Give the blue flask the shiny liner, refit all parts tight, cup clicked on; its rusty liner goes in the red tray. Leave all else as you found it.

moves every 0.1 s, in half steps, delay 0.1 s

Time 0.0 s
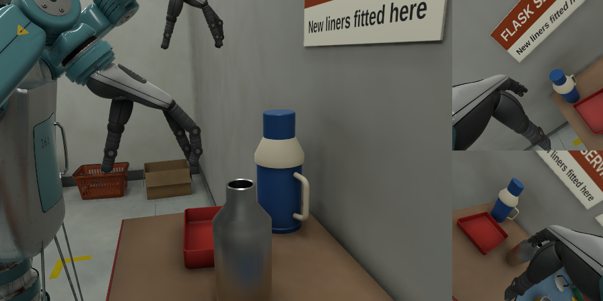C515 R472536373500600500597500525096t515488623i521606624m504606625e418533319 L481495455500600500403500475096t515512623i521394624m504394625e426467513

hold
R500502500 L500502500
Re494498501 Le500496503
Re490496503 Le500490503
Re485492503 L500500500e499484504
Re482492504 Le499482504
Re479490504 Le498480506
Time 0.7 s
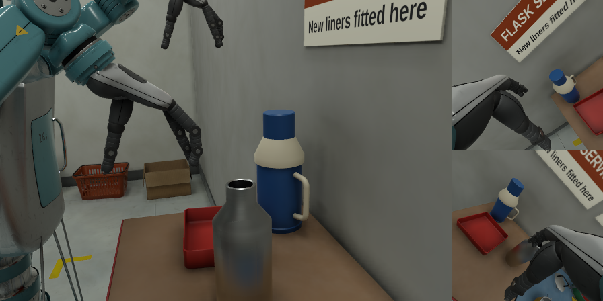C515 R472536373500600500597500525096t515488623i521606624m504606625e416532319 L481495455500600500403500475096t515512623i521394624m504394625e426465513

Re479488504 Le498478506
Re476486504 Le496476505
Re478486505 Le498478503
R500500500e479486504 L500500500e498480503
Re485488503 Le499484502
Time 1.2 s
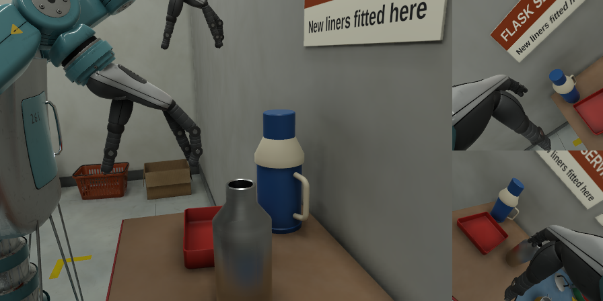C515 R472537373500600500597500525096t515488623i521606624m504606625e410528320 L481496455500600500403500475096t515512623i521394624m504394625e425459514

Re489490501 L500498500e499488502
R500498500 Le499494502
R500498500
L500500500
hold
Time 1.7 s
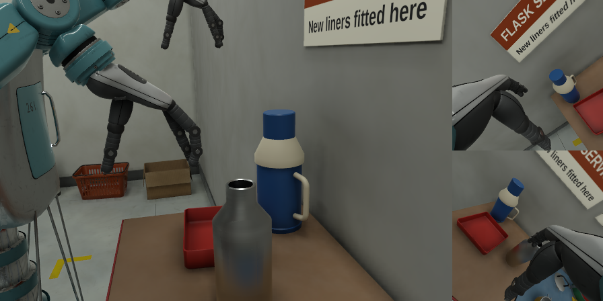C515 R472537373500600500597500525096t515488623i521606624m504606625e407526320 L481496455500600500403500475096t515512623i521394624m504394625e425456515

hold
R500486500
R500474500
R500470500
R500472500
R500482500
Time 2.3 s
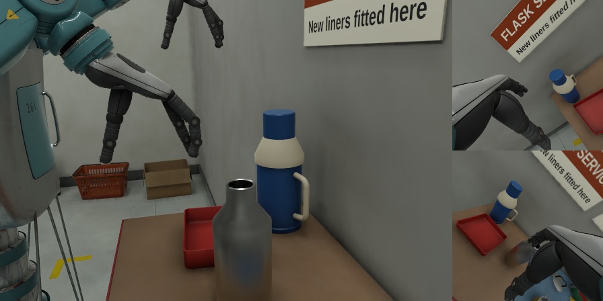C515 R472532373500600500597500525096t515488623i521606624m504606625e410522319 L481495455500600500403500475096t515512623i521394624m504394625e425456515

hold
hold
hold
B502496501
B508485503
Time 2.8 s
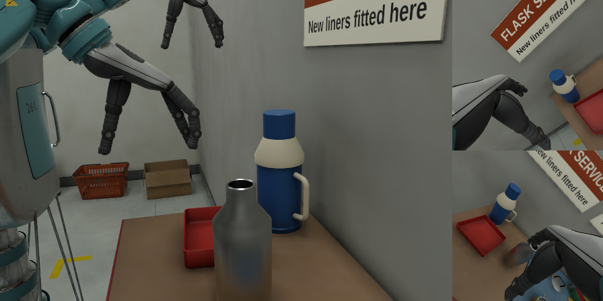C515 R472530373500600500597500525096t515488623i521606624m504606625e410521319 L481495455500600500403500475096t515512623i521394624m504394625e425456515

B515472506
B519464507
B519465507
B514473506
B507488503
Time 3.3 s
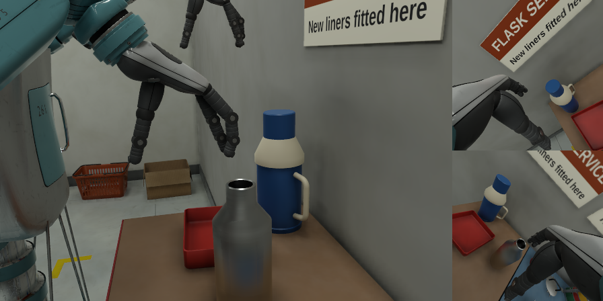C515 R486531362500600500596500527096t515488623i521606624m504606625e424521308 L494496444500600500404500473096t515512623i521394624m504394625e435456504

hold
hold
hold
hold
hold
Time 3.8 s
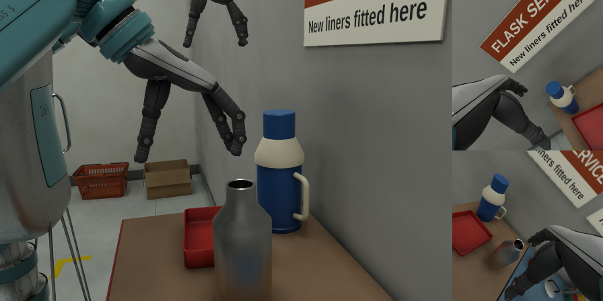C515 R487530362500600500596500528096t515488623i521606624m504606625e427521306 L494495444500600500404500472096t515512623i521394624m504394625e437456502

hold
hold
hold
hold
hold
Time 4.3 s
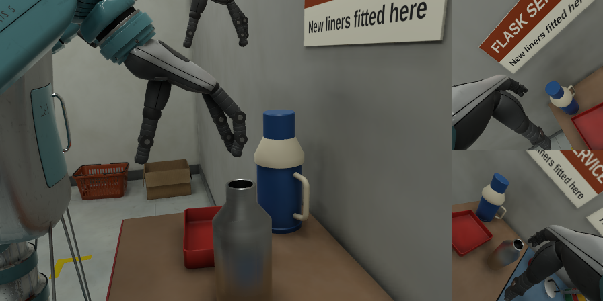C515 R487530362500600500596500528096t515488623i521606624m504606625e427521306 L494495444500600500404500472096t515512623i521394624m504394625e437456502

hold
Lt500503499i500496498m500498499
Lt500511495i500488494m500492496
Lt500518490i500480487m500487492
Lt504520486i500480486m500481487
Lt500513489i500487489m500487490
Lt499507493i500493493m500491492
Lm500495495
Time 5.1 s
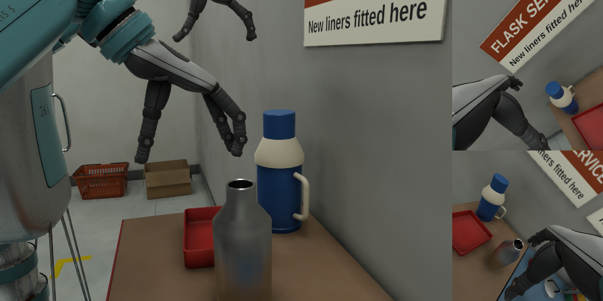C515 R487530362500600500596500528096t515488623i521606624m504606625e427521306 L494495444500600500404500472096t517535609i521372610m504374612e437456502

Lt498501498
R502502501t500502501i500498501m500497500 L500502500t500500499
R503512505500498500500t500505501i500495501m500495500 L503510502496500499500
R508522516500496500500t500504501m500495500 L507524508488500496500
R520522539500494500500t500503501m500499500 L513546516478498493500
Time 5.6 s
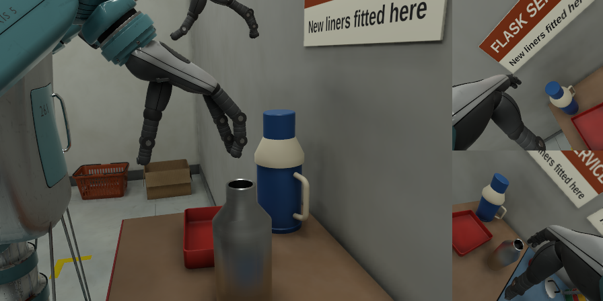C515 R487532363500600500596500528095t515492624i521601625m504603625e427521306 L495497444501600498404500472096t515536606i521370607m504370608e437458505

R531516558500494500500t500507501i500496501m500499500 L518560519472498491500
R529506556500494500500t500502500i500499500m500498500e545424495 L516554518476498491500
R525498545t500504501i500497501e545456507 L511540511482498494500
R522492537501496498500t500509501i500493501m500495500e547498521 L508532506484498495500
R522492537501496498500t500498499i500501499m500499500e550532534 L509532507485500496500
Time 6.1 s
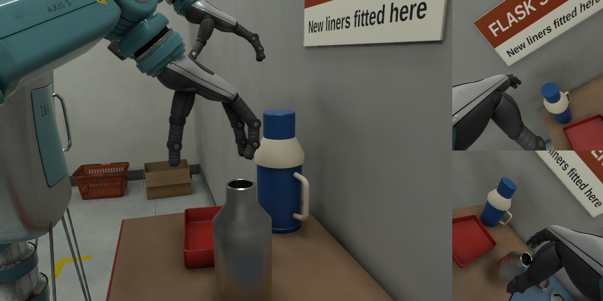C515 R493534374499600499594501533088t515496625i521598626m504600625e436508306 L499508447508598480404501471096t516536606i521370607m504370608e438467515

R524494544503494500500t500495499i500503499e554544545 L511534511484500495500
R535488563502492501500 L513550516478498493500
R544478583500490500500m500501500 L518570519469496488500e489564553
R551470596498490499500 L523582523463496489500
R552468599498490499500 L523582523461498487500
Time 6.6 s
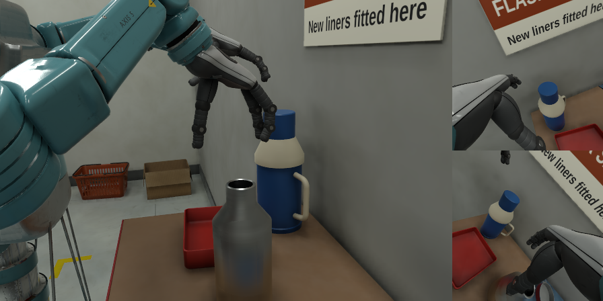C515 R502531389499600500592500539090t515494625i521599625m504599625e454519321 L502521450514591461405502469096t516536606i521370607m504370608e437479526

R551466596501488498500 L523582523463498486500
R550466595501488498500 L521582522463498486500
R549466592501490498500 L523584523463496489500e468598528
R546466587501490498500 L524584521461496487500e466598517
R536474564501492498500 L524584521463496486500
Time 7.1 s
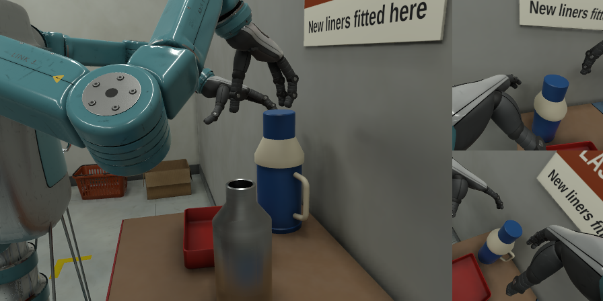C515 R517521417499600500587501548090t515494625i521599625m504599625e475515353 L510544455526568431406501466096t516536606i521370607m504370608e428509537

R522484540 L522584520463498486500
R511492519501498498500 L522580517464498487500
L520576516466496488500
L514558514475496490500
L508540509484498495500
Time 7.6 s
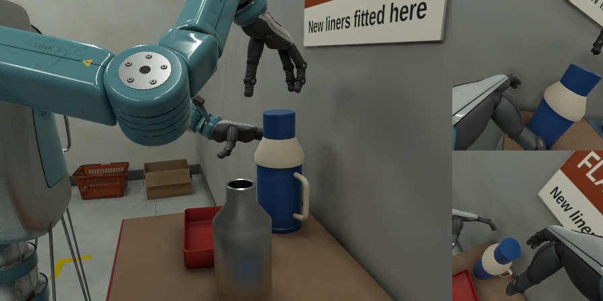C515 R521518425500600500586500551090t515494625i521599625m504599625e477513359 L515563459533542415407500464096t516536606i521370607m504370608e420532534

L505518504492498497500
hold
hold
hold
L500500500
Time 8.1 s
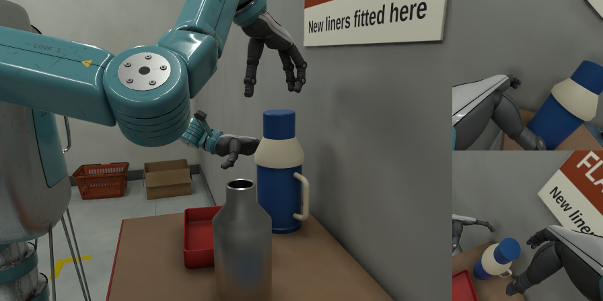C515 R521518425500600500586500551090t515494625i521599625m504599625e477513358 L516568460535534413407500463096t516536606i521370607m504370608e417539530

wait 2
L505502491t500496505i500506505m500505505
L509504479
L514508460t500496504i500506505m500505505
L520510445t500497502i500505504m500505504
R500498500 L523508439t500497502i500505504m500506504
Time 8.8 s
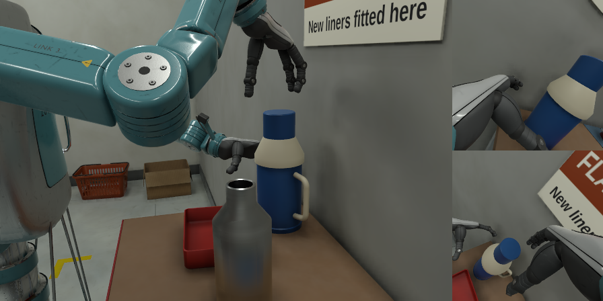C515 R521518425500600500586500551090t515494625i521599625m504599625e477513358 L519569453535534413407500463096t516531612i521378613m504376614e420541523

L523506439t500497502i500505504m500506504
L521504440t500497502i500506504m500505504
L520502445t500497502i500506504m500505504
L517500460500500500500t500497502i500506504m500505504
L511500473t500497502i500506503m500506503
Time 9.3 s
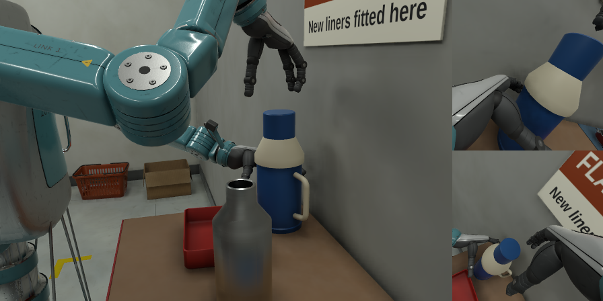C515 R521518425500600500586500551090t515494625i521599625m504599625e477513359 L524570439535534413407500463096t516526615i521385619m504384620e425543511

L506500487t500496502i500506503m500506503
R502502501 Lt500495503i500506503m500506503
R504506511 Lt500495503m500505503
R508512522 Lt500496502i500504502m500505501
R516520538 Lt500497502i500503502m500505501
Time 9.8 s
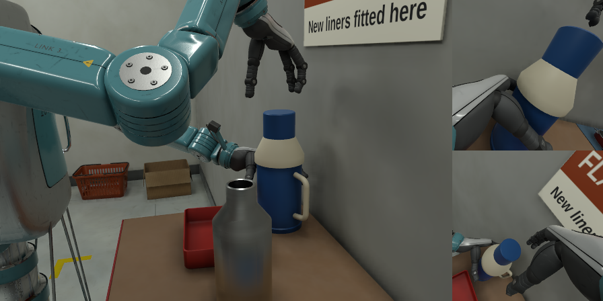C515 R521519426500600500586500551090t515494625i521599625m504599625e477513359 L526570436535534413407500463096t516520619i521393624m504393625e426543508

R520528549 Lt500495503i500499499m500504500
R518524542 Lt500495503m500506500
R512514527 Lt500494503m500505500
R504506514 Lt500498500m500506500
R502504504 Lm500506500
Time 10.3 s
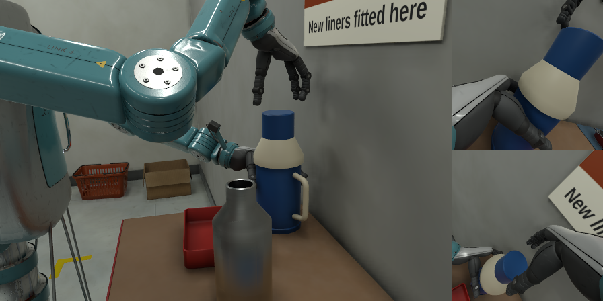C515 R525524436500600500586500551090t515494625i521599625m504599625e478514368 L526570436535534413407500463096t515515622i521395624m504402625e426543508

R502502501 Lt500499500m500505500
Lt500493502i500505502m500502500
Lt500477505i500515504m500507501
Lt501461504i499525504m500513500
R500502500t500502500i500497500m500497500 Lt501458502i499527503m500516499
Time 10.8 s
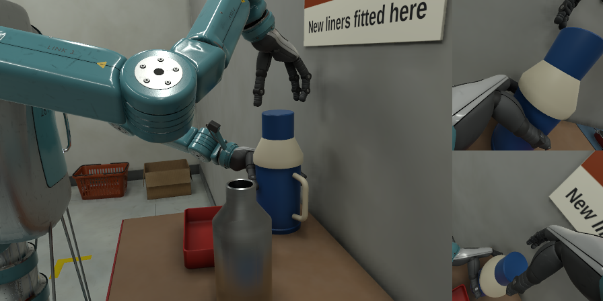C515 R526524436500600500586500551090t515494625i521599625m504599625e478514368 L525570436535534413407500463094t515511623i521400626m504404626e426543508

R498512496t500504500i500495500m500495500 Li499525503
R495524493m500495500
R497544495t500503500i500496500m500495500 Li500522503m500516499
R498558499t500503500i500495500m500495500
R498552499t500503500m500495500
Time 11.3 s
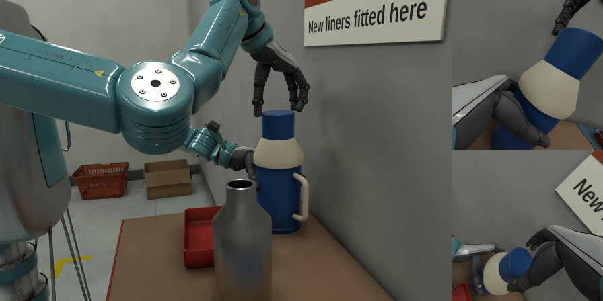C515 R525533436500600500586500551077t515499625i521592625m504592625e476519365 L525570436535534413407500463092t515510623i521400626m504404625e426543508

R498534499t500503500i500495500m500495500
R500518500t500503500i500495500m500495500
Rt500503500i500495500m500495500
Rt500503500i500495500m500495500
Rt500503500i500495500m500495500
Rt500503500i500501500m500501500
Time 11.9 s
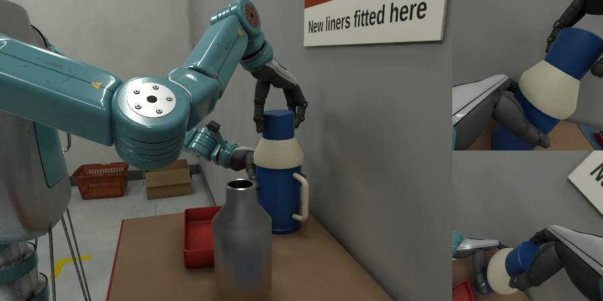C515 R525538435500600500586500551065t515504625i521584625m504584625e475522364 L525570436535534413407500463092t515510623i521400626m504404626e426543508

Rt500503500m500501500
Rt500503500
Rt500503500
Rt500499500
Rt500514499i500490499m500494499
Rt501530496i500480498m500489498
Rt503540491i499474496m500485497
L500502500
Rt503541489i499472494m501483496 L500504500
R500496500 L500506500
R500492500 L500510500
R500486500 L500512500
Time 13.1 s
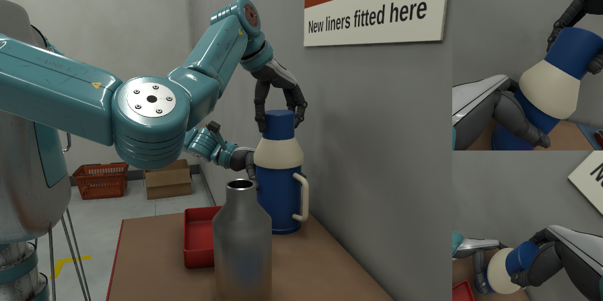C515 R525538435500600500586500551058t516510625i521583625m504583625e475522364 L526570436535534413407500463092t516510623i521400626m504404626e426543507

R500480500 L500512500
R502486501
R502486501
R500480500
R501472498
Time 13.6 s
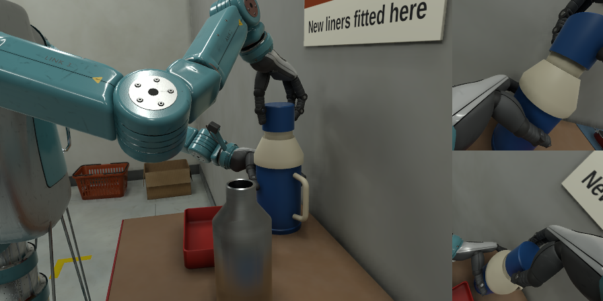C515 R525533435500600500586500551058t516510624i522583625m504583625e476520365 L526570436535534413407501463092t517510623i522400626m505404626e426543507

R502464501 L500508500
R503458500 L500506500
R501462498 L500504500
R500470500 L500502500
R500482500
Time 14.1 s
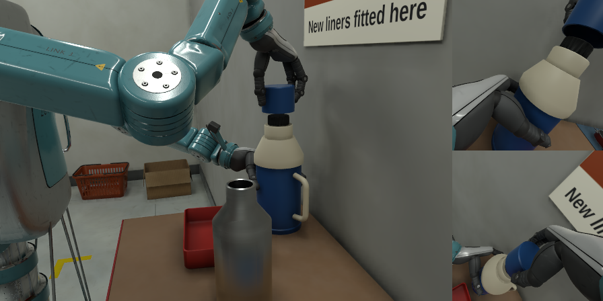C515 R525523435500600500586500551058t516510624i522583625m504583625e478514367 L526570436535534413407500463092t516510623i522400626m505404626e426543507

hold
hold
hold
R496488502500496500500
R486476499500492500500
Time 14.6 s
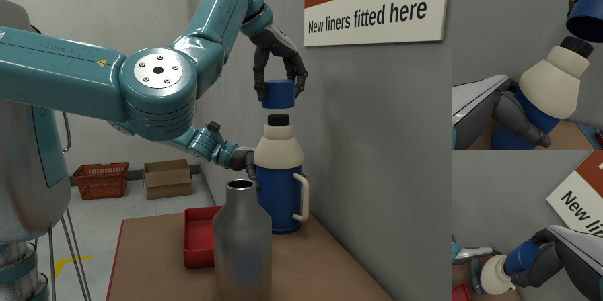C515 R524521435500600500585500552058t516510624i522583625m504583625e478513368 L526570436535534413407500463092t516510623i521400626m505404626e426543507

R460472499500486500500 Lt499460502m500516499
R436478498500480500500
R411494496500474500500e494512472
R400510495499472502500e492518465
R394526496499472502500e489516456
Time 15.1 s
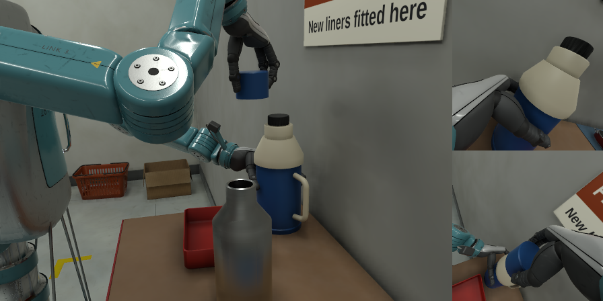C515 R509517435501600500575499566058t516510624i522583625m504583625e478513364 L526570436535534413407500463092t516510623i521400626m505404626e426543507

R396540497499470502500e485520458
R400552495500470503500
R404560496500470503500
R411568496500470503500
R416574497499470502500
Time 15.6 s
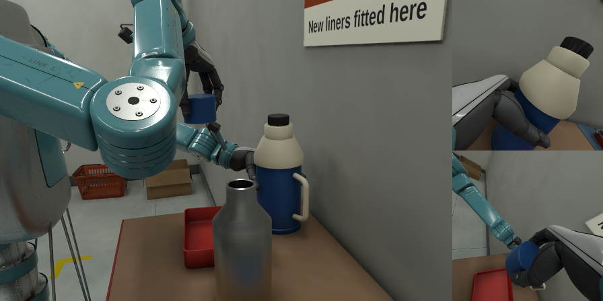C515 R482529434501600500555499583058t516510624i522583625m504583625e473521354 L526570436535534413407500463092t516510623i521400626m505404626e426543507

R424582496499470502500
R433588498499470502500
R443594498500470503500e451558469
R451598497502472501500e445554467
R460604499500472500500
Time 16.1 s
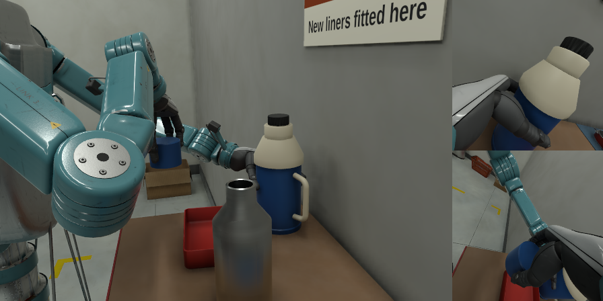C515 R464553433500600500530500595058t516510624i522583625m504583625e463535346 L526570436535534413407500463092t516510623i521400626m505404626e426543507

R470606499500470500500
R480608500500470500500
R487604497500472500500
R493588499500478500500
R500568500500484500500
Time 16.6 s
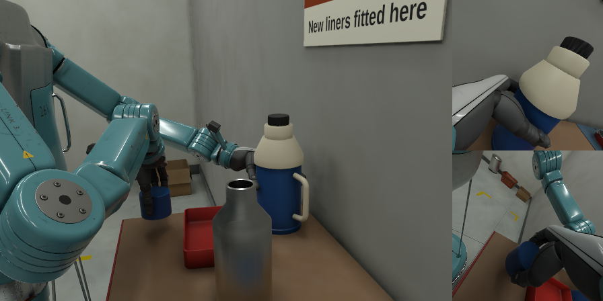C515 R457582433500600500503500600058t516510624i522583625m504583625e450544338 L526570436535534413407500463092t516510623i521400626m505404626e426543508

R500544500500490500500
R500524500 Li499523503
R500510500
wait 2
Rt501522498i499486499m500492499
R501504498t500501500i500500501m500499500
Rt500499500i500501500m500501500
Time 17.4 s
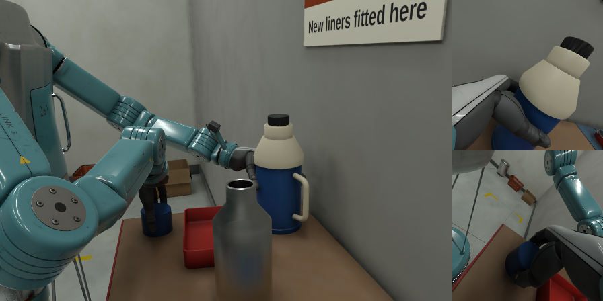C515 R457588433500600500498500600059t516509624i521582625m504583625e449545338 L526570436535534413407500463092t516510623i521401626m505404626e426543507

Rt500499500i500501500m500502500
Rt500499500i500502500m500502500
Rt500499500i500503500m500503500
R500500500t500493499i500508499m500508500
R500494500t500494500i500507500
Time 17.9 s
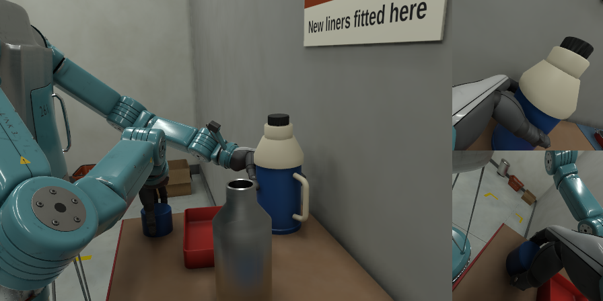C515 R457589433500600500498500600065t515506624i522585625m504586625e449545338 L526570436535534413407500463092t516510623i521401626m505404626e426543508

R500482500500502500500t500497500i500503500m500503500
R502466501500506500500t500501500
R503442500500514500500t500502500
R507420495500524500500
R521406486500530500500 Lt500460502i499521503
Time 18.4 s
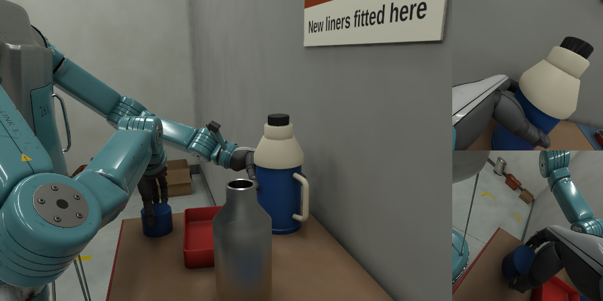C515 R457579433500600500506500600074t515502624i522591625m504591625e451543338 L526570436535534413407500463092t516510623i521401626m505404626e426543508

R535402479500532500500
R548406474500534500500
R558412475500534500500
R565416475500532500500
R571418477499532502500
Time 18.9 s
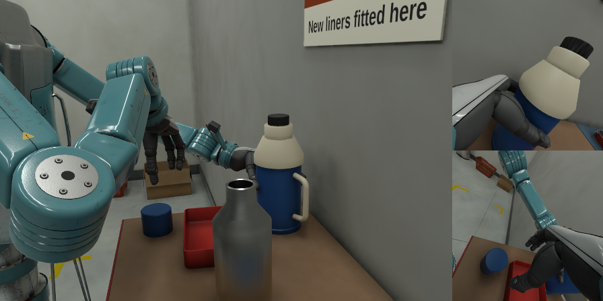C515 R467557427501600500533500594074t515502624i522591625m504591625e457536337 L526570436535534413407500463092t516510623i521400626m505404626e426543508

R576420481499534502500
R580424486500534500500
R585428493501532498500
R587430500500532500500
R589436506498534499500
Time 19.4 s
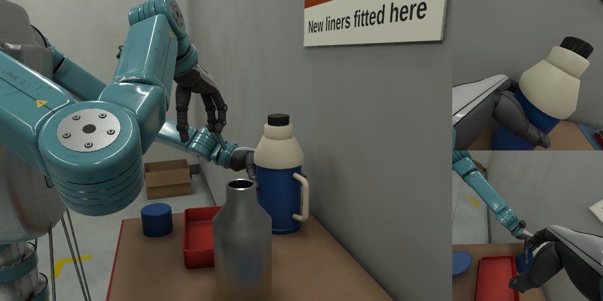C515 R488535423500600500560500580074t515502624i522591625m504591625e467525341 L526570436535534413407500463092t516510623i521400626m505404626e426543507

R592442516498534499500
R594450526501534498500
R594460533501532498500
R587480538500530497500
R577504541500528497500
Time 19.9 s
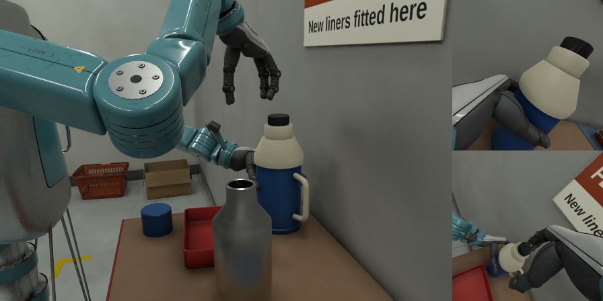C515 R512521428499600500581500558074t515502624i522591625m504591625e476514356 L526570436535534413407500463092t516510623i521400626m505404626e426543507

R557536535500526497500
R534560524500524497500
R516574512500524497500
R505576504500522500500
R500562500500518500500
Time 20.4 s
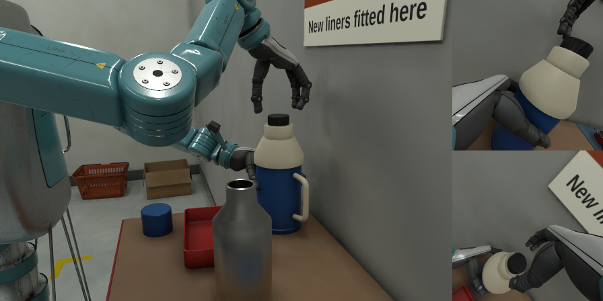C515 R525532435500600500594500535074t515502624i522591625m504591625e477518367 L526570436535534413407500463092t516510623i521400626m505404626e426543508

R500544500500520500500
R500524500500552500500
R500508500500586500500e503496561
R500500503498594499500e505486575
R500498503498588499500e508468567
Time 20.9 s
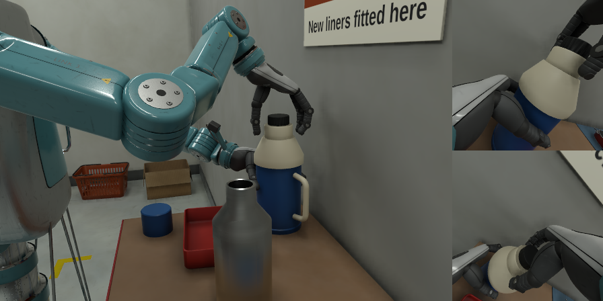C515 R525540435499600500600501496074t515502624i522591625m504591625e476521373 L526570436535534413407500463092t516510623i521400626m505404626e426543508

R499500504500584500500e520416546 Le503494502
R499500502500588500500e522376543
R501498496500594500500e507380559
R502498497500586500500e491414569
R501498498500568500500e485446567
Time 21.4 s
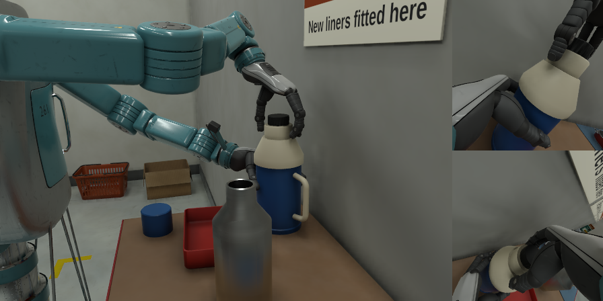C515 R525540435499600500565500424074t515502624i522591625m504591625e479499388 L526570436535534413407500463092t516510623i521400626m505404626e427542508

R501500498500540500500
hold
hold
hold
Rt500507500i499493500m500494500
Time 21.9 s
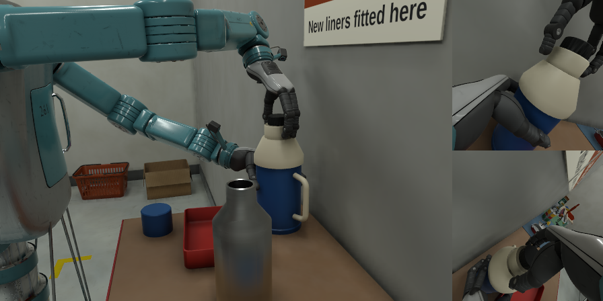C515 R525540435500600500537500407074t515502624i522591625m504591625e477492398 L526570436535534413407500463092t516510623i521400626m505404626e427542508

Rt500513500i499488500m500489500
R500500500t500513500i500487500m500488500
Rt500512500i500488500m500488500
Rt500504500i500496500m500499500
Rt501520497i499487498m500496499
Rt502536491i499478495m500491497
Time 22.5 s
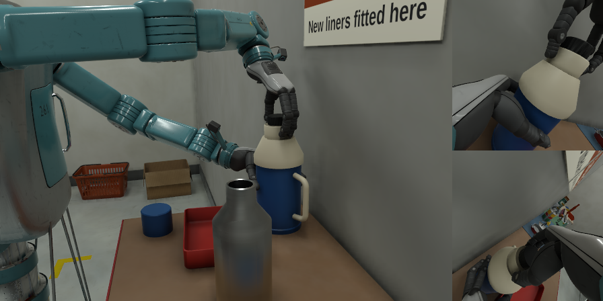C515 R525540435500600500538500407051t515514624i521580625m504580625e477492397 L526570436535534413407500463092t516510623i521400626m505404626e427542508

Rt503540489i499474494m500488497
R500500500500496500500t503541488i499471493m501485497 Lt501461502i499521503m500517500
R500500500500486500500e505484484
R500500500500474500500e506472469
R500500500500464500500t502541487e508470463
R502500501500454500500
